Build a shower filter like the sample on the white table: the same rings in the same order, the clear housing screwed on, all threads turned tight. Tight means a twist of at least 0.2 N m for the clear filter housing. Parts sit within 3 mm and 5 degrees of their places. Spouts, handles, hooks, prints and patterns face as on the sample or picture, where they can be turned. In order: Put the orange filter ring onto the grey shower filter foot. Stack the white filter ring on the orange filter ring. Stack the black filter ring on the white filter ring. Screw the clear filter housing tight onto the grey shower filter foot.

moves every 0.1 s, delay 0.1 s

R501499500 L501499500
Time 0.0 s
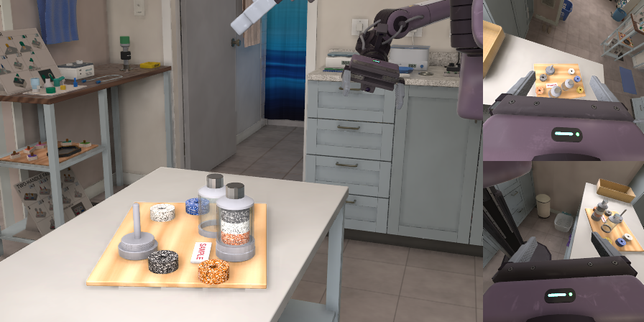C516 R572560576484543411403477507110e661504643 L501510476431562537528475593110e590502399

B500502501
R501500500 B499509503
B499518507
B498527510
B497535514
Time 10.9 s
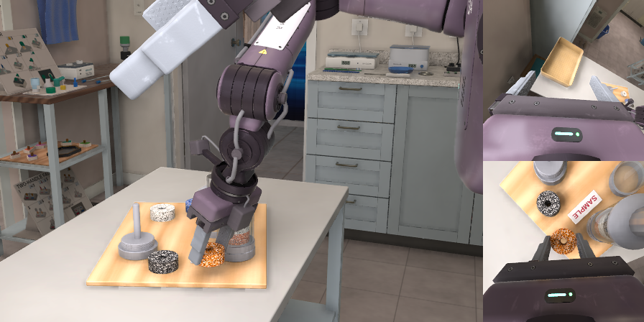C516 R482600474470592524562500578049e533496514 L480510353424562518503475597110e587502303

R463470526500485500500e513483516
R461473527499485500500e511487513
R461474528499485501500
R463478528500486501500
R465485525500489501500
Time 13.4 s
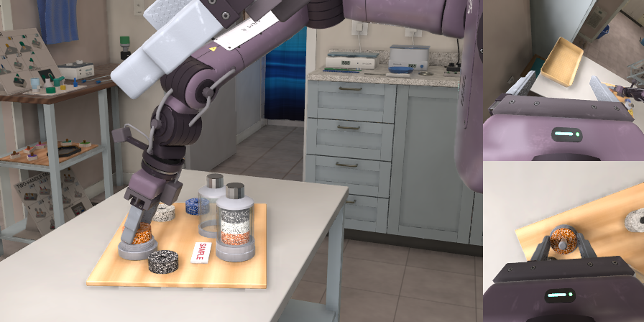C516 R452605495463592512530500595067e534504519 L480510354424562518503475597110e587502303

hold
hold
hold
R502488501
R502475501
R502462504
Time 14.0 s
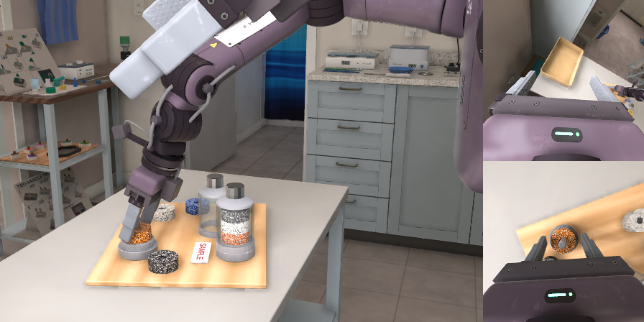C516 R452600495463592512530500595068e535501520 L480510354424562518503475597110e587502303

R503456511500499500500
R504461526500498501500
R506474539500497502500
R508491548500497502500e522493524
R508503551500498502500
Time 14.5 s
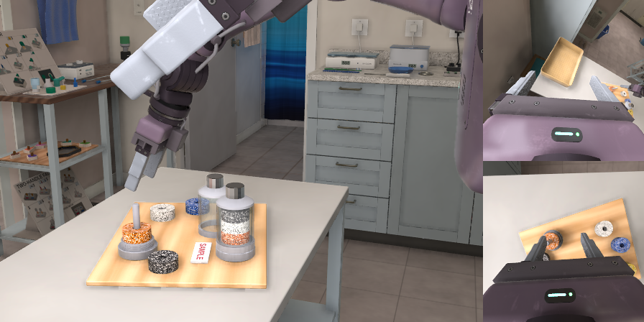C516 R454584511460591511526500597068e545492531 L480510354424562518503475597110e587502303

R508510551501497502500e520511524
R507515549501497503500e520519524
R507523544500498502500e517525520
R507529536500498502500e511526514
R504529522
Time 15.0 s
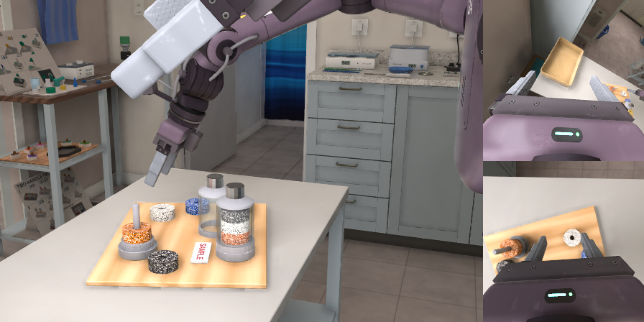C516 R457594535456589509521501598068e555501542 L480510354424562518503475597110e587502303

R502525508
R501514500
hold
R501499499
hold
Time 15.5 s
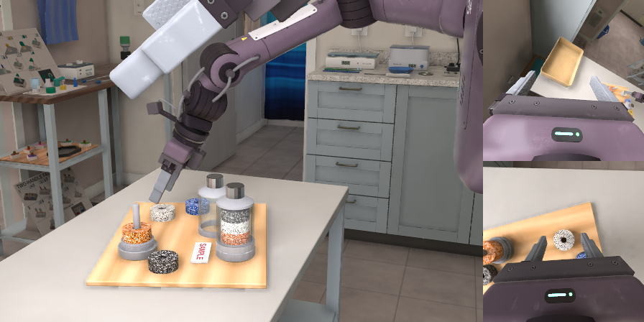C516 R458601537456589509521500598068e555505543 L480510354424562518503475597110e587502303

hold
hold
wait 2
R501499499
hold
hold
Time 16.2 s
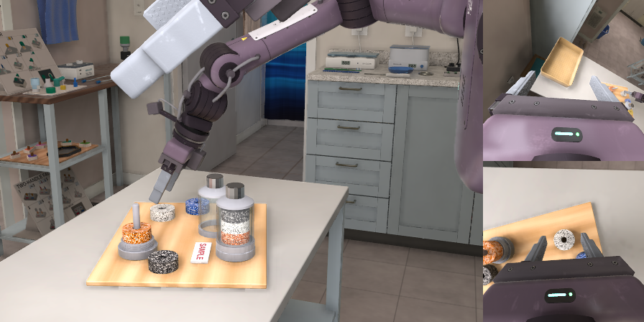C516 R458601537456589509521500598068e555505542 L480510354424562518503475597110e587502303

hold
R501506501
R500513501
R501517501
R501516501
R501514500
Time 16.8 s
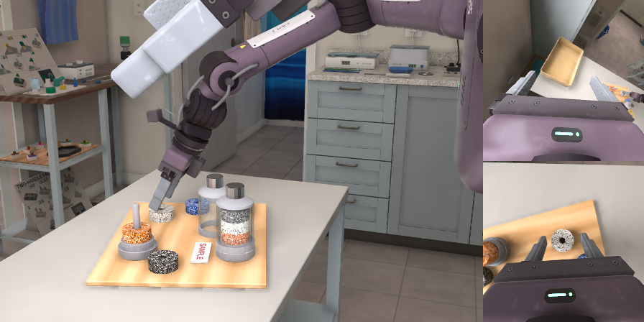C516 R457607537456589509521501598068e553509542 L480510354424562518503475597110e587502303

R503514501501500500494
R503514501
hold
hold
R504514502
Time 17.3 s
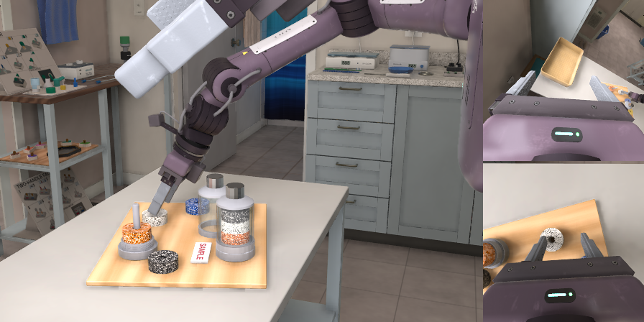C516 R456607537453588508521503598062e554510542 L481510353424562518503475597110e586501303

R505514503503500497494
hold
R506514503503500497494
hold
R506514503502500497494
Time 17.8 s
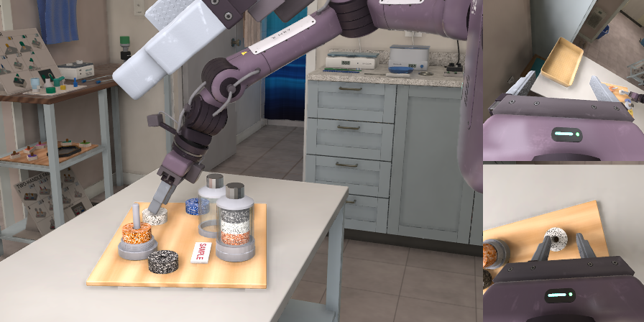C516 R456607537453588508521502598050e553510542 L481510353424562518503475597110e586501303

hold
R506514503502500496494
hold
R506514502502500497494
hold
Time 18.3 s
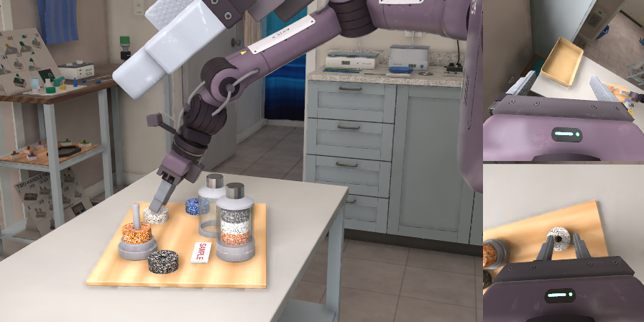C516 R456607537454588508521502598033e553510541 L480510353424562518503475597110e586501303

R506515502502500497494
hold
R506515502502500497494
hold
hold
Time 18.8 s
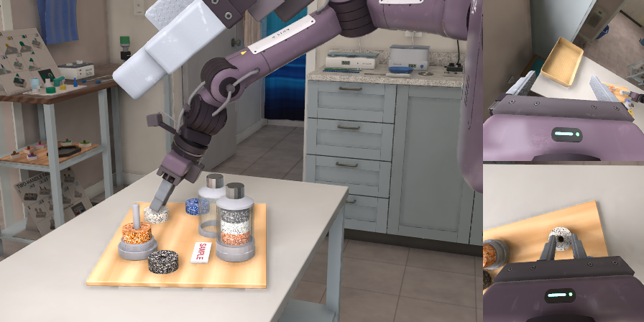C516 R456607537453588509521501598027e553510541 L481510353424562518503475597110e586501303

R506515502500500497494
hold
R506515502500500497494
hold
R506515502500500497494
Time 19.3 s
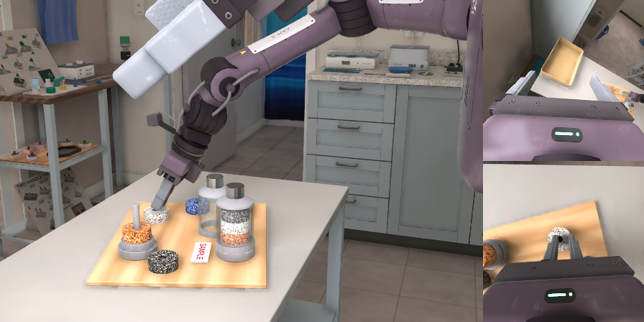C516 R456607537454588510521500598020e553509541 L481510353424562518503475597110e586501303

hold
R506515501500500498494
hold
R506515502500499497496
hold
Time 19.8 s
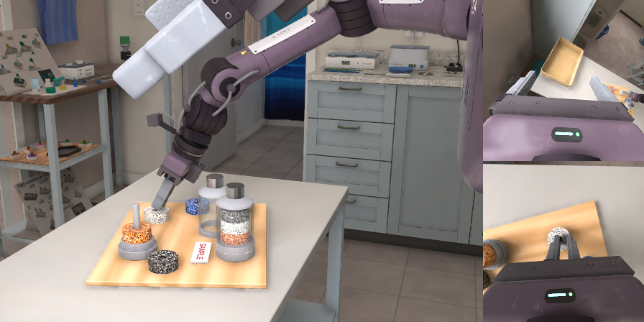C516 R456607537453588510521500598011e553509541 L481510353424562518503475597110e586501303

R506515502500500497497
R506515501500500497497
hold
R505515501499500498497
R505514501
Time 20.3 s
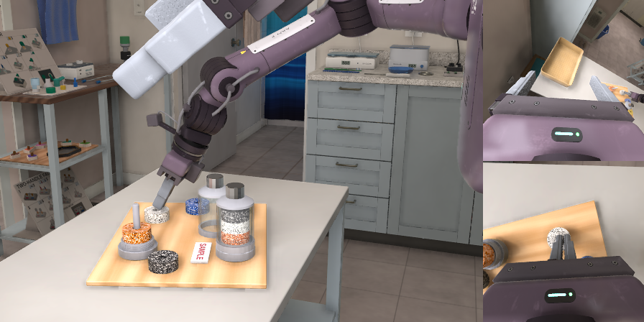C516 R456607537454588510521500598000e553509541 L481510353424562518503475597110e586501303

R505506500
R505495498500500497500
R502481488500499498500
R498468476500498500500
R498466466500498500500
